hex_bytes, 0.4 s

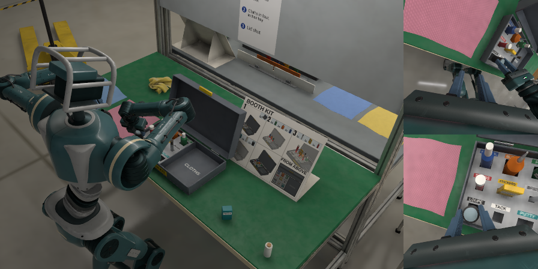R -283 1200 1416, 11 92 38, 95 1 -31, 35. L -473 1110 1504, 41 88 -24, 77 -47 -43, 30. Base. Camera 2094, 1 65 76, 100 -1 0

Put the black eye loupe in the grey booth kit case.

7D2802881800800800B7B800800800800800800B9C800800800
